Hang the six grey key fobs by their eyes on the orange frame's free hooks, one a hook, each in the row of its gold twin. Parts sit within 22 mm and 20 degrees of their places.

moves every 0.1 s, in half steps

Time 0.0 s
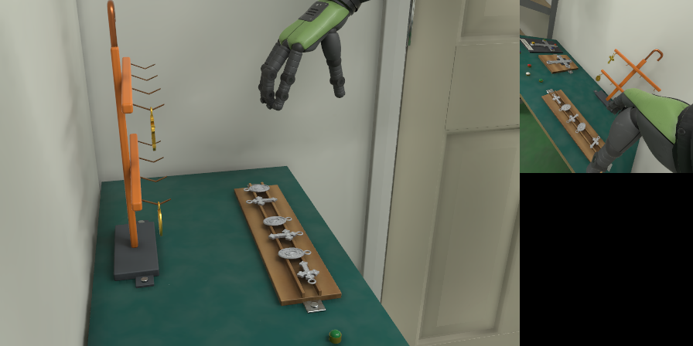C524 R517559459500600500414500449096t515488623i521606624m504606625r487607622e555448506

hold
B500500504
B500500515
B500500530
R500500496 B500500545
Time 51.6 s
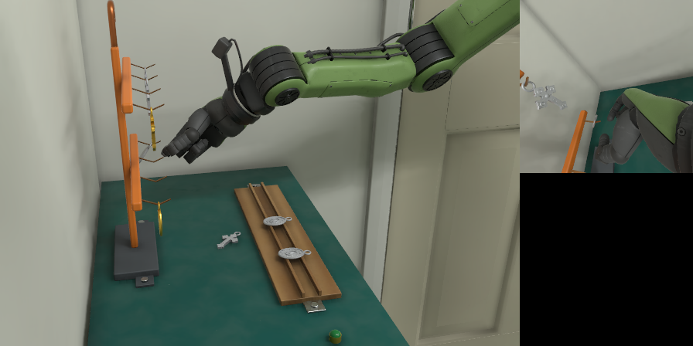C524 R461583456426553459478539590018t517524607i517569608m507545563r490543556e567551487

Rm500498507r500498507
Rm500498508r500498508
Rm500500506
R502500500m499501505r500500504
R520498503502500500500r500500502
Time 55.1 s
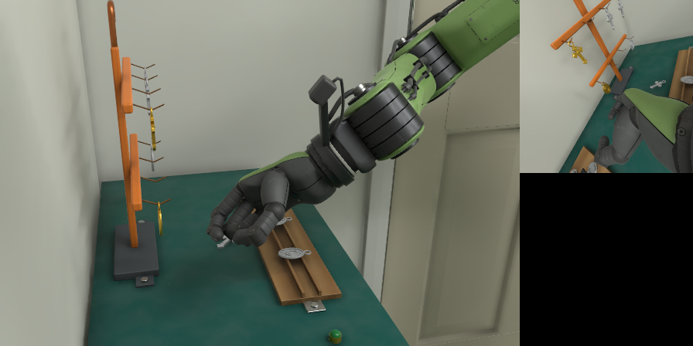C524 R489581386445552434445536575021t517522607i517572608m506543574r490540566e560550465

R520498505502498501500
R536498510504494500500
R528502515510488503500
R511506513515480506500
R500510512521474508500
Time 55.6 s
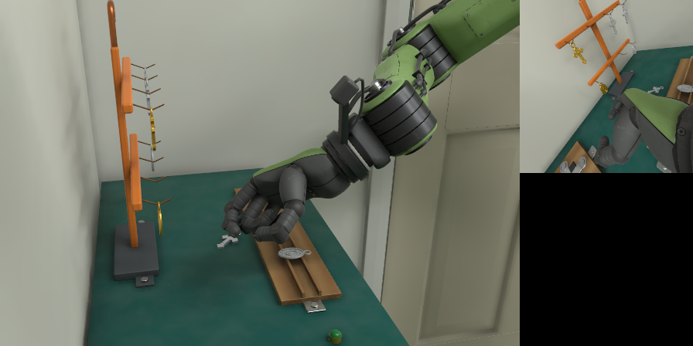C524 R494581390451556433435528571021t517522607i517572608m506543574r490540566e560547471

R496512511523470509500
R496512511523470509500
R496512511523470509500
R496512511523470509500
R495512513523470509500
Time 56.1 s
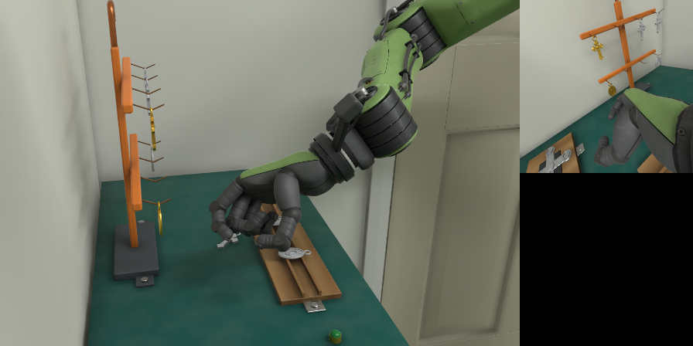C524 R493585393464566434416507553021t517522607i517572608m506543574r490540566e558541478

R495512513523470509500
R497512512523470509500
R497512512523470509500
R497512512521468508500
R497512512521468508500
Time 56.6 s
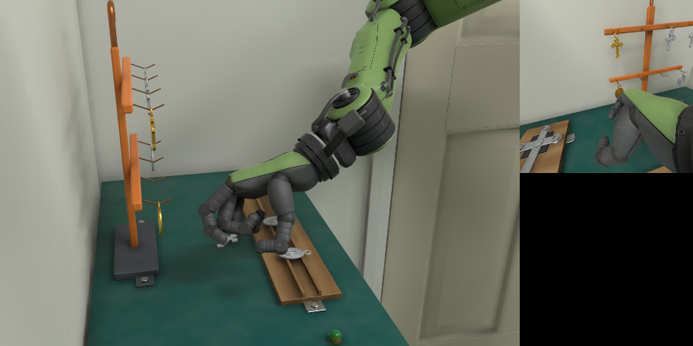C524 R492588396475576440405492530021t517522607i517572608m506543574r490540566e555533483

R497512512521468508500
R499512513521470508500
R499512513521470508500
R499512513521468508500
R501512514519466507500
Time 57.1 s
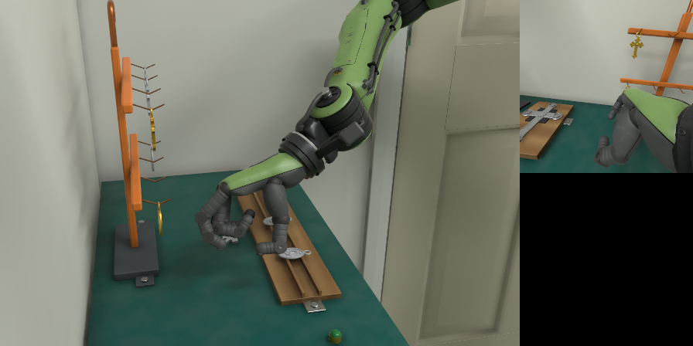C524 R492593400486586450402481495021t517522607i517572608m506543574r490540566e552525485

R501512517519468507500
R501512517519468507500
R501510517516466508500
R501510517518466506500
R502510520516466508500
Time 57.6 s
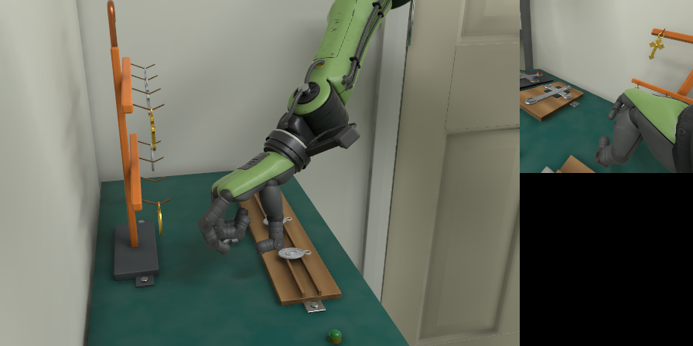C524 R493596405494592462410478462021t517522607i517572608m506543574r490540566e549517486

R504510521516466508500
R504510521516466505500
R504508524514464504500
R506508525513464505500
R508506526513464505500
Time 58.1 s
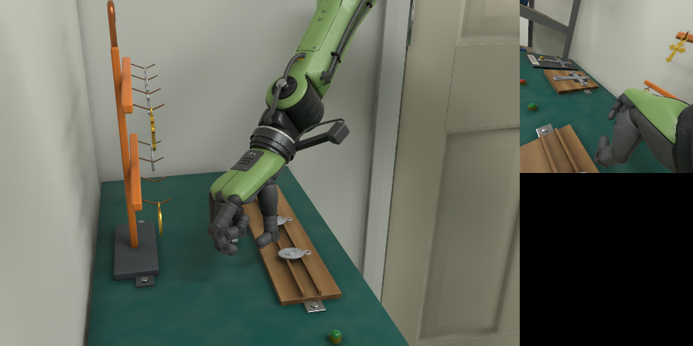C524 R494599411499596473427481434021t517522607i517572608m506543574r490540566e547511485

R509504528511464504500
R506504529511464504500
R508504530510464506500
R509502531509462505500
R512500535507462504500
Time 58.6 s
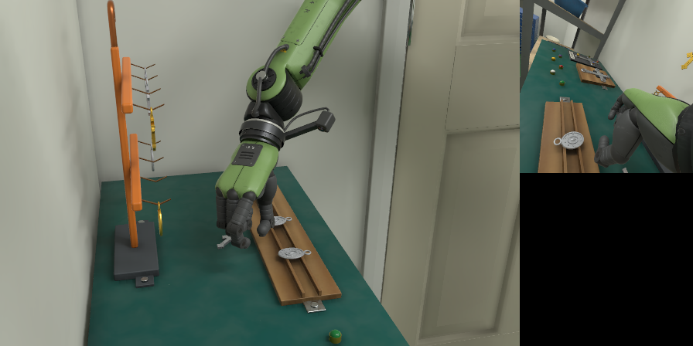C524 R496600421501599483458485410021t517522607i517572608m506543574r490540566e545507483

R511498537507462504500
R511498539507462504500
R513498540507462504500
R515496541505462503500
R514494543504462505500
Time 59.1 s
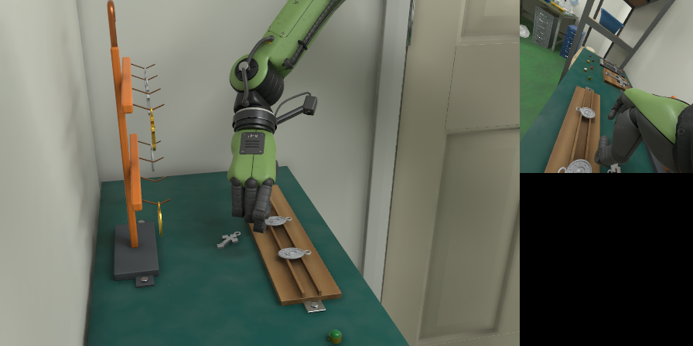C524 R500599432502599489493489401021t517522607i517572608m506543574r490540566e544504482

R514492543502462504500
R516492544502462504500
R514492546502464504500
R513494540500470504500
R510506529500480507500
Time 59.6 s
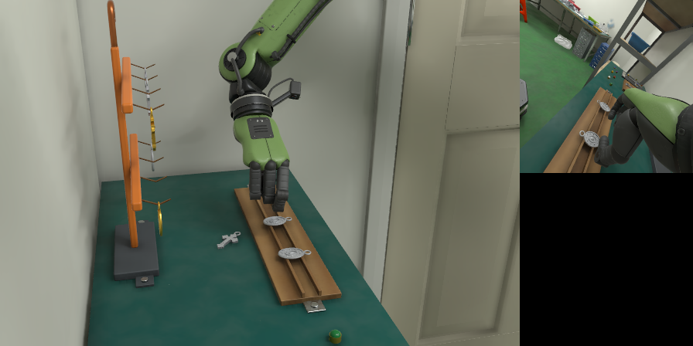C524 R503598443500600490524491403021t517522607i517572608m506543574r490540566e543502482

R509518520504490509500
R507516509
R502506501501500503500
hold
hold
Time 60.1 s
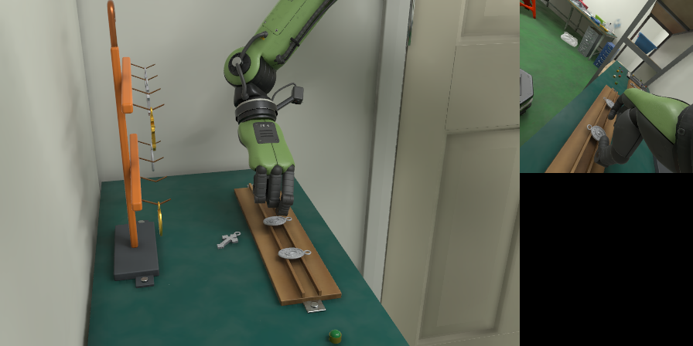C524 R504600445496600492527493404021t517522607i517572608m506543574r490540566e544502482

hold
hold
hold
R500510500502502504500
R500518500502504508500
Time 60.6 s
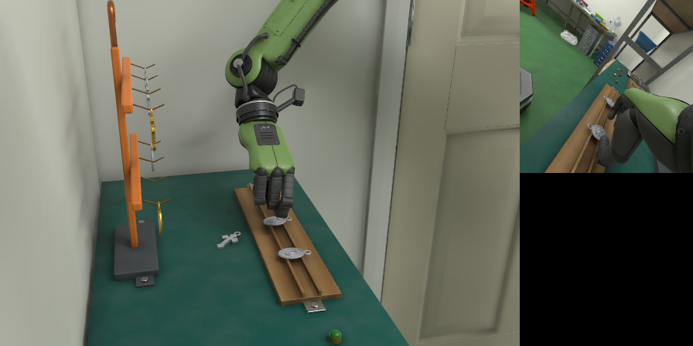C524 R504602445494600493526494404021t517522607i517572608m506543574r490540566e544503483

R502522501502506508500
R500520500502506508500
R500516500502504508500
R500514500502502508500
R500512500501502505500
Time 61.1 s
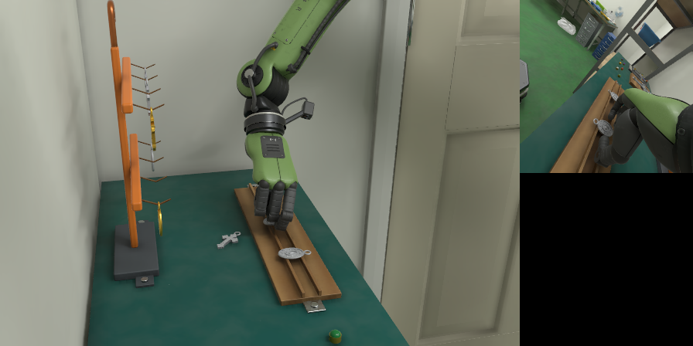C524 R503606445487599495523498403021t517522607i517572608m506543574r490540566e545504485

R500508500501502503500
hold
hold
hold
hold
